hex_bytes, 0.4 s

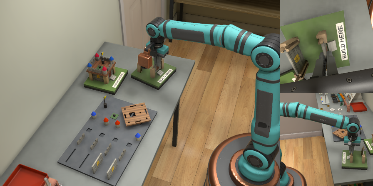R 42 1124 1328, 0 100 -1, 82 -1 -58, 5. Camera 1214, -3 71 70, 100 4 0

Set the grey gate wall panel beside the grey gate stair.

8047FD858800800800FFF
